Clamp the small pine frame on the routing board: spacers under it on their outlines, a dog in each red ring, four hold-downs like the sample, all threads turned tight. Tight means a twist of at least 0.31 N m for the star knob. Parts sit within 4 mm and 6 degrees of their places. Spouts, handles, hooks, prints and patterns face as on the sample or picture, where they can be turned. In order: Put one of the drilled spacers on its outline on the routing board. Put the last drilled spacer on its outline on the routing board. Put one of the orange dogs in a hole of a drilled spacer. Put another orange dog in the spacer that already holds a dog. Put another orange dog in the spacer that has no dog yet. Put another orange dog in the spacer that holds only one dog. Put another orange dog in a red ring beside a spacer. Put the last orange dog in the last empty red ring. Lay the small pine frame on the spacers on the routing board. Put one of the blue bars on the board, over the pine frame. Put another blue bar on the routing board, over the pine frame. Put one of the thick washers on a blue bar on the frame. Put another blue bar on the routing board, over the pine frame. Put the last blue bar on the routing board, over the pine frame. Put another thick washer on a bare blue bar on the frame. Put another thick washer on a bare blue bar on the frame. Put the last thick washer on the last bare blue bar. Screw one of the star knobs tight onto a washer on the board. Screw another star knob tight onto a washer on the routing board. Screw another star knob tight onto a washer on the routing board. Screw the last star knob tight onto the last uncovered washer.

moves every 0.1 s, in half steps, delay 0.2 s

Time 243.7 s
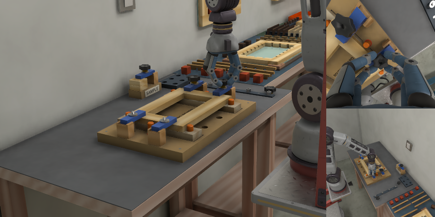C520 R537608626500600500599500516015t519484645i518515646m482516645r482484645e584491565

R500498500500612500500
R500498500500572500500
R500498500500528500500t500506497i500490496m500490496r500510496
R500498500500506500500t500504498i500492497m500493497r500508497
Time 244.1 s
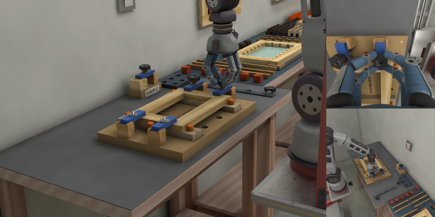C520 R537608626500600500580500440015t519484645i518515646m482516645r482484645e584491564

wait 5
Ri501492497r501508497
Ri501492497r501508497
Ri501492497r501508497
Ri501492497r501508497
Ri501492497r501508497
R500496500500498500500t500503499i500496499m500496499r500504499
R500496500500496500500t500499500i500499500m500499500r500501500
R500498500500488500500i500501500m500501500r500499500
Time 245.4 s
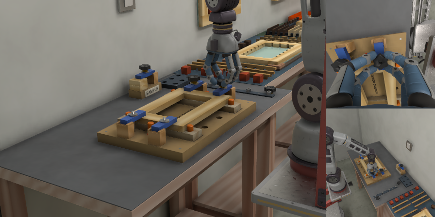C520 R537608626500600500576500435016t519484645i518515646m482516645r482484646e584491564

R500498500500476500500t500499500
R500498500500452500500t500499500i500501500m500501500r500499500
R500500500500418500500t500498500m500502500
R500500500500394500500t500494500i500504499m500506500r500495499
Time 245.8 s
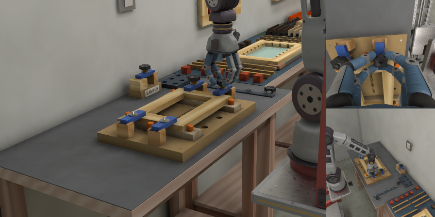C520 R537607626500600500582500443019t519482645i518518646m482517646r482482646e584491564

R500500500500386500500t500492501i500507500m500508501r500493500
R500500500500386500500t500495501i500507500m500507501
R500500500500386500500m500503501
R500500500500384500500i500502500m500501500
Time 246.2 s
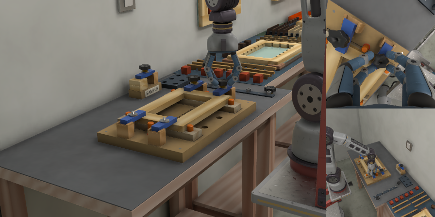C520 R537607626500600500600500507029t519477646i518521646m482522646r482478646e584491564

R500500500500384500500
R500500500500386500500
R500500500500386500500
R500500500500384500500
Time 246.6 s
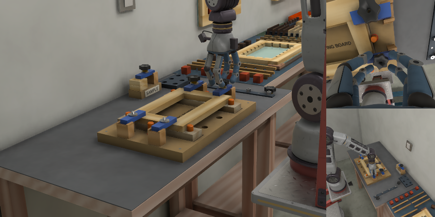C520 R537607626500600500562500579035t519475646i518526646m482525647r482475646e584491564

R500500500500384500500
R500500500500386500500
R500500500500386500500
R500500500500386500500
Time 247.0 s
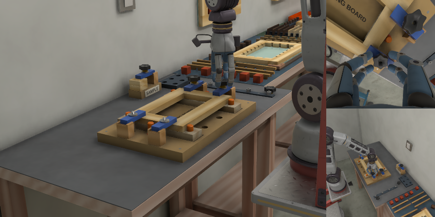C520 R537607626500600500483501599035t519475646i518526646m482525647r482475646e584491564

R500500500500384500500
R500500500500384500500
R500500500500386500500
R500500500500386500500
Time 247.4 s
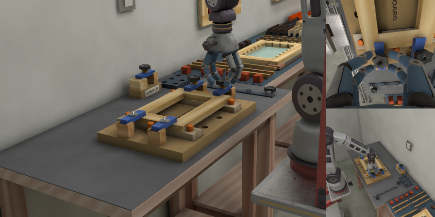C520 R537607626500600500416501554035t519475646i518526646m482525647r482475646e584491564

R500500500500386500500
R500500500500384500500
R500500500500384500500
R500500500500410500500
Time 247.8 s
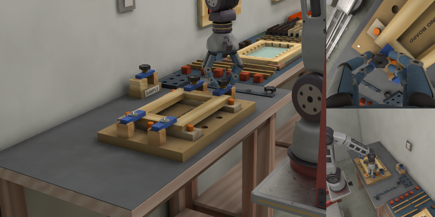C520 R537607626500600500403500474035t519475646i518526646m482525647r482475646e584491564

R500500500500454500500
hold
hold
hold
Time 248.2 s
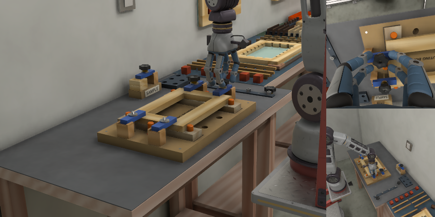C520 R537607626500600499436500423035t519475646i518526646m482525647r482475646e584491564

hold
hold
R500502500
hold
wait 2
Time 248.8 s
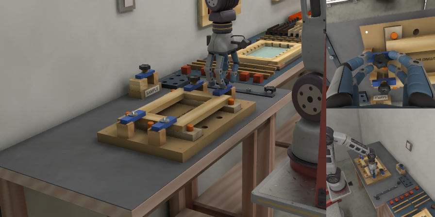C520 R537607626500600499437500423035t519475646i518526646m482525647r482475646e584491565

R500500500500504500500t500503500i500497500m500497500r500503500
R500500500500510500500t500506500i500494500m500493500r500506500
R500500500500526500500t500509500i500491500m500490500r500509500
R500500500500544500500i500489500m500490500r500510500
R500500500500572500500t500503499i500495499m500495499r500505499
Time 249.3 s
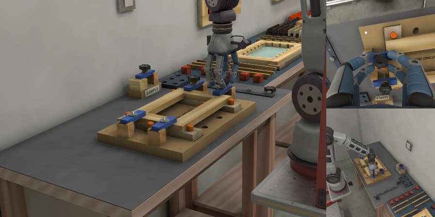C520 R537608626500600499432500426027t519479646i518522646m482521647r482478646e584491565

R500500500500598500500t500506497i500492496m500491496r500508496
R500500500500610500500t500510496i500487494m500485493r500513494
R500500500500612500500m500486494
R500498500500614500500
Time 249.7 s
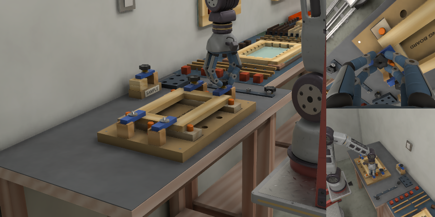C520 R537608626500600500403500475017t519484646i518516646m482516646r482484646e584491565

R500498500500614500500
R500498500500614500500t499508497
R500498500500614500500
R500498500500614500500
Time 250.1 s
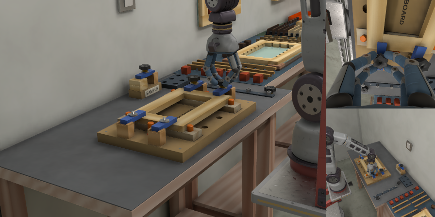C520 R537608626501600500415501553015t519485645i518516645m482515646r482484645e584491565

R500498500500614500500
R500498500500614500500
R500498500500614500500
R500498500500614500500
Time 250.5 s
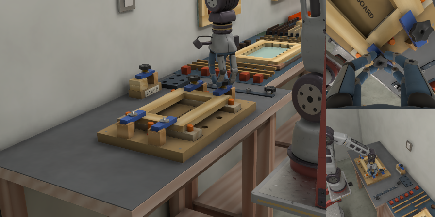C520 R537608626501600499472501596015t519484646i518516645m482515646r482484645e584492565

R500498500500614500500
R500498500500614500500
R500498500500610500500
R500498500500584500500
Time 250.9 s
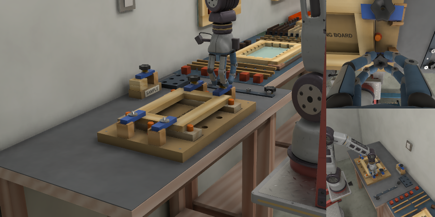C520 R537608626500600499559500581015t518484646i518515645m482515646r482485645e584492565

R500498500500556500500i500490496r500510496
R500500500500482500500
hold
hold
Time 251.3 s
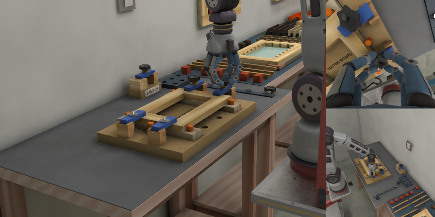C520 R537608626500600499591500542015t518484646i518515645m482516646r482485645e584491565

hold
Rm500489496r500512496
R500500500500504500500t500511495i500484493m500484493r500517493
R500500500500510500500t500512494i500483492m500483492r500518492
R500500500500518500500m500482492
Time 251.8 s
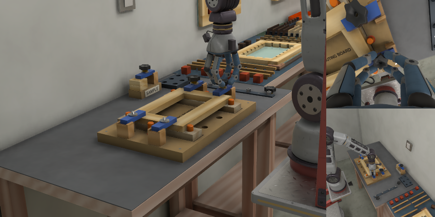C520 R537608626500600499583500556015t519485646i518516645m482515645r482484645e584491565

R500500500500530500500t499512495i500483493
R500498500500540500500
R500498500500544500500
R500498500500538500500
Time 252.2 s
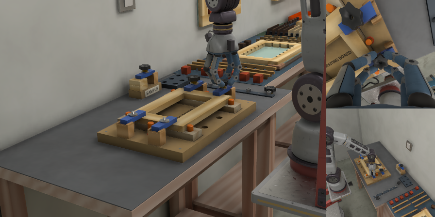C520 R537608626500600499590500545014t519484645i518514645m482515645r482486645e584491565

R500498500500522500500
Rt500514494i500485494r500516493
hold
hold
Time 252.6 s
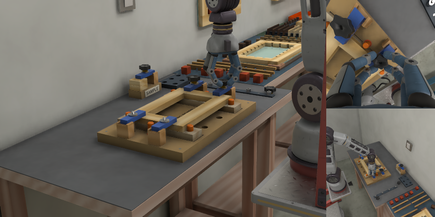C520 R537608626500600499597500523014t518484646i518514645m482515645r482486645e584491565

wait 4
R500496500t500509497i500491497m500488496r500509497
Rt500501499i500498499m500498499r500502499
Rt500499500i500501500m500501500r500499500
hold
Rt500500499i500501500r500499500
R500494500t500499500i500501500m500500499r500499500
R500480500t500496500i500505500m500503500r500495500
R504466505500498500500t500492500i500510500m500508500r500490500
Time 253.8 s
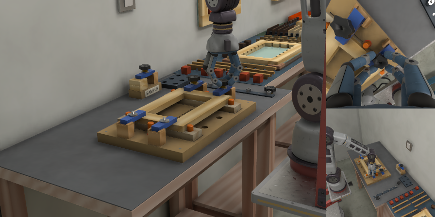C520 R537608626500600499597500523018t518481646i518516645m482518646r482485645e584491565

R520460518500480500500t500494500i500510500m500508500r500490500
R538468532500458500500t500497501i500506501m500505501r500494501
R545486538500442500500
R543500539500432500500
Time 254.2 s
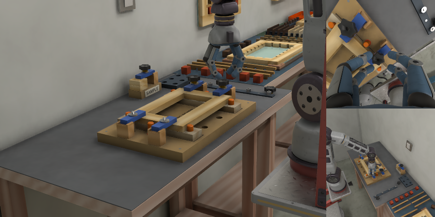C520 R539602628500600499596500528033t518475646i518524646m482524646r482476646e586491562

R542510536501428498500
R540512535501428498500
R540514535501430498500
R540514535500430500500
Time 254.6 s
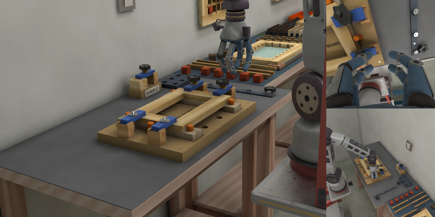C520 R549601636500600499569500573036t518474647i518526646m482526647r482474646e587491564

R540514535500428500500
R540514535502428501500
R540512535503428499500
R540514535501430498500
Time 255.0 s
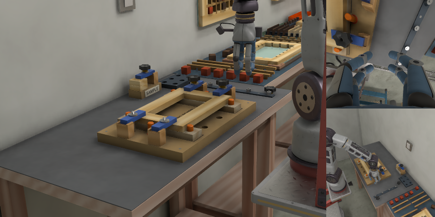C520 R557604644500600499524501597036t518474647i518526646m482526647r482474646e586492569

R540514535500430500500
R541514533500428500500
R540514535501428498500
R540514535501428498500
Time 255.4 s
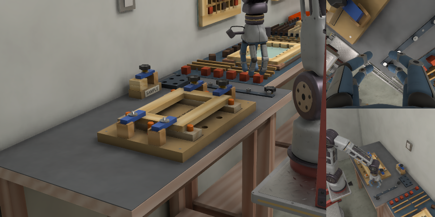C520 R566607651500600499473501596036t518474647i518526646m482526647r482474646e587493574

R540516535500430500500
R540518535500430500500
R541526538500434500500
R542534536503440499500
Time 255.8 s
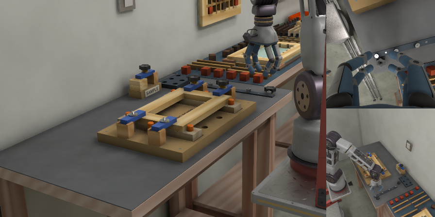C520 R574610659500600499429501571036t518474647i518526646m482526647r482474646e588494581

R530540525503462499500
R515536510500484500500
R503524504
hold
